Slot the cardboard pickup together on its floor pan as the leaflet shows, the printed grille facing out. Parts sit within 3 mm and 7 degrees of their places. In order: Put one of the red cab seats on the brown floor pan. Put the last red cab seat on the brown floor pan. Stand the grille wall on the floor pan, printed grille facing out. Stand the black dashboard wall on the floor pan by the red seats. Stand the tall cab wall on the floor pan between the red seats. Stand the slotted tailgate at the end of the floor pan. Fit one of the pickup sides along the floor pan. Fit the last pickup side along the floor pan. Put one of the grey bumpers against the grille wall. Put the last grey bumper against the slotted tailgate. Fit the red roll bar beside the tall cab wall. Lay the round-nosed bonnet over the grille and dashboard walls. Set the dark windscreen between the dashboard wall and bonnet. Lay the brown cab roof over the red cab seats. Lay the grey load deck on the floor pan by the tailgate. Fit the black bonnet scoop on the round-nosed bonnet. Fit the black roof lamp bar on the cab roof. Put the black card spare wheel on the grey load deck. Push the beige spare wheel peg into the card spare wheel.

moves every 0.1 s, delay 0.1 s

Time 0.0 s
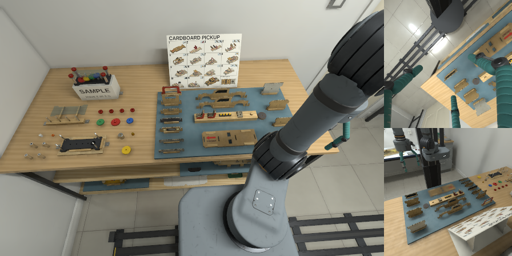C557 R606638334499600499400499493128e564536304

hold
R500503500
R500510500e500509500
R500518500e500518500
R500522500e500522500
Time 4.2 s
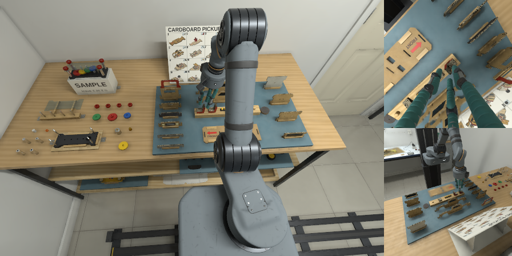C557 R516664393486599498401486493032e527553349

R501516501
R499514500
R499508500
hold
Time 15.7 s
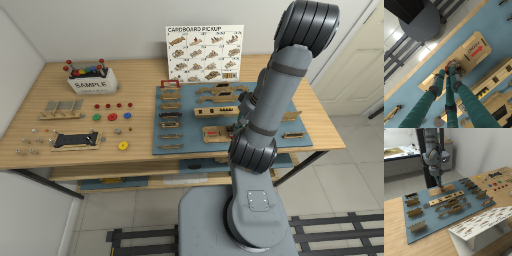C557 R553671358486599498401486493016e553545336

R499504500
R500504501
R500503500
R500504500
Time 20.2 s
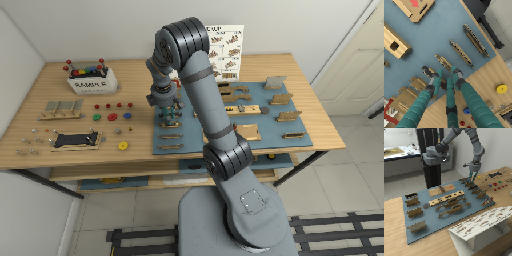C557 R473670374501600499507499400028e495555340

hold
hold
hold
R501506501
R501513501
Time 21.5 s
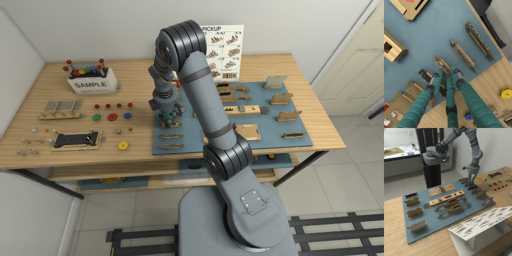C557 R474677374501600499507499400021e494557342

hold
hold
hold
hold
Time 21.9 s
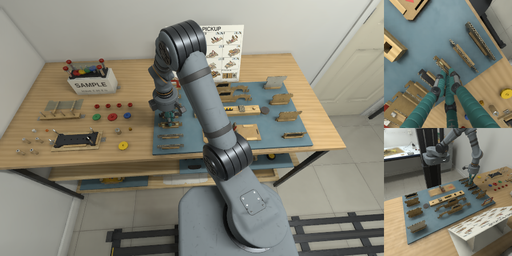C557 R474677374501600499507499400009e494557342

hold
R500496501
R500491501
R500486500
R501483499500501500500
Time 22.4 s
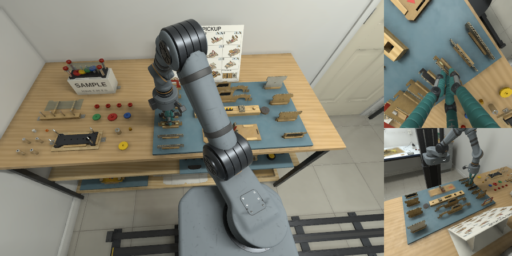C557 R474674374501600499507499400009e495555341

R506485498500507500500
R514489496500515500500
R520493493500521500500
R524495492499525500500
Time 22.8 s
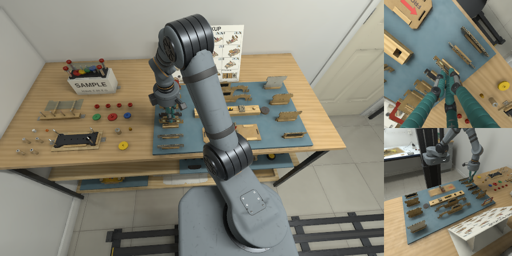C557 R478668373500600500491500400009e500551337

R525496492499527500500
R525498492500527499500
R525499492500526499500
R525499492499526500500
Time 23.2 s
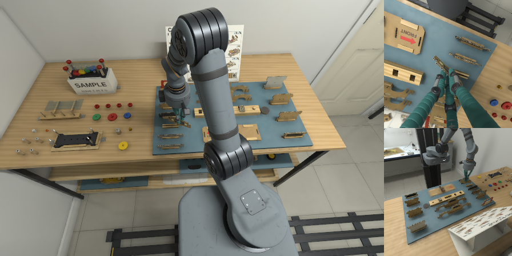C557 R488667369500600500452500412009e506547335

R526500493499527500500
R526501492500527499500
R525501491500527499500
R525502492500526500500
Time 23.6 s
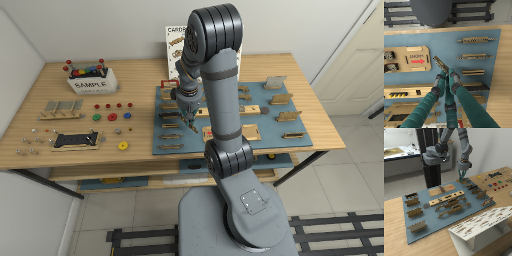C557 R500667365500600499421500439009e512545333

R526503492499526500500
R526504492499526499500
R523505493500525499500
R519507494500521500500
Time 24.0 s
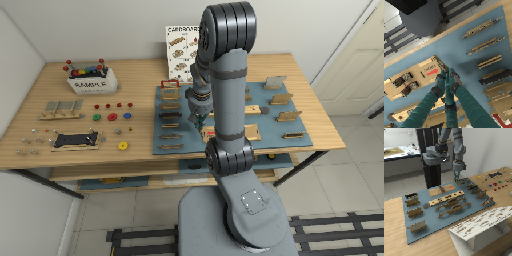C557 R511668362500600499403500475009e517544333

R514509496500514500500
R508511498500507499500
R503507499
R500502499
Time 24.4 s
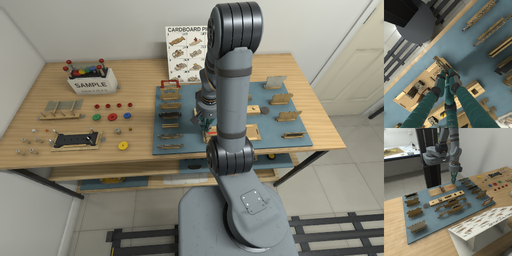C557 R516672360500600499400500493009e519545336

R500500500500500500500
hold
hold
hold
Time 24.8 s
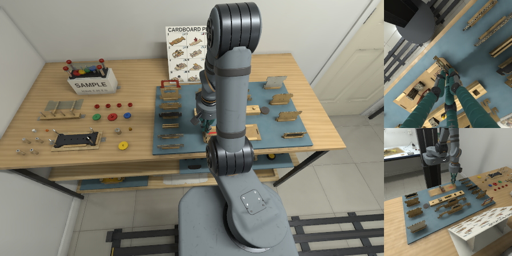C557 R516672360500600499400500493009e519545336

hold
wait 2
R499501500
R499503500
R499505500
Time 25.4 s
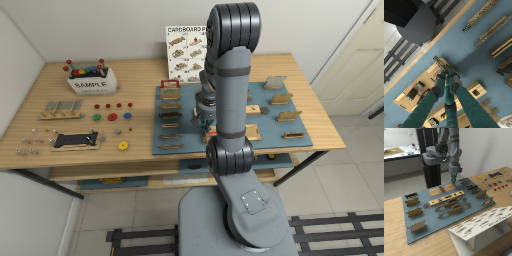C557 R516673360500600499400500493009e519545336

R500505500
R500504500
R500504500
R500504500
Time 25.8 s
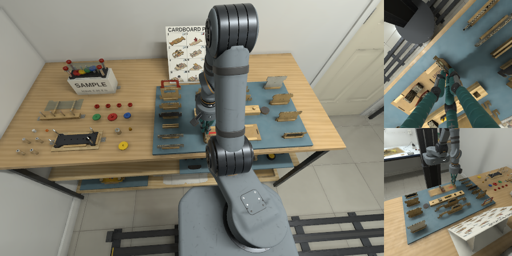C557 R516675360500600499400500493009e518547338

R500505500
R500504500
hold
R500500500
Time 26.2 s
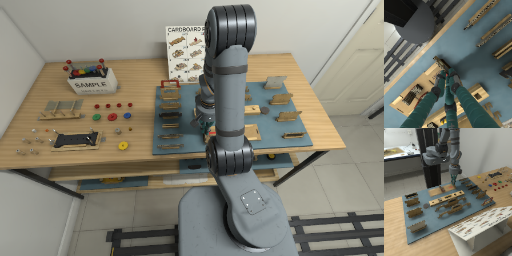C557 R516676360500600499400500493009e518547339

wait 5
R500500500500500500511
hold
hold
hold
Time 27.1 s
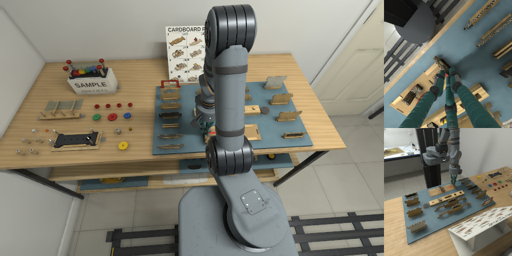C557 R516676360500600499400500493020e518547339

hold
hold
hold
R500496500
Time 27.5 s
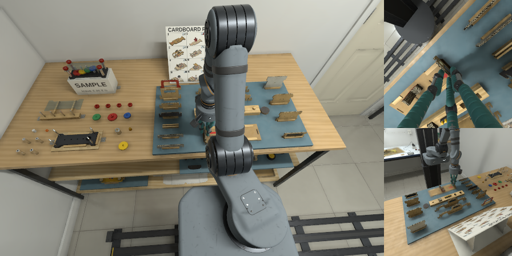C557 R516676360500600499400500493020e518547339

R500491500
R500486500
R498485501500499501508
R492486506500493501500
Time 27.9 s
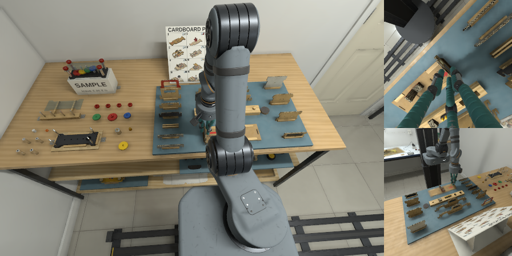C557 R516672360500600499400500493020e519544335

R485488510500485500500
R478491514500478500500
R475495516500474500500
R474497517500473500500
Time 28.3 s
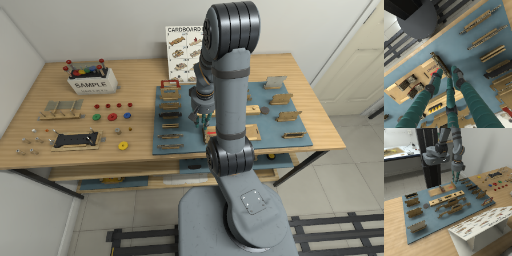C557 R508667365500600499405500468028e515545334

R474497517500474500500
R474498517501473500500
R474499517501473501500
R474499517500474501500
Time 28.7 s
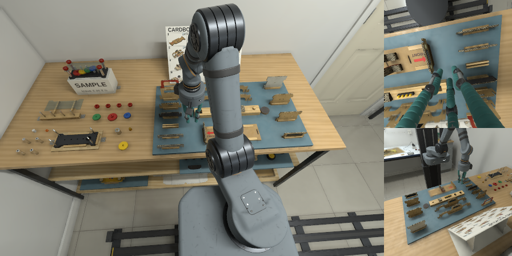C557 R495666374501600499430500428028e510548338

R475500517500474500500
R475501517501473500500
R474501517501473501500
R474502517500474501500
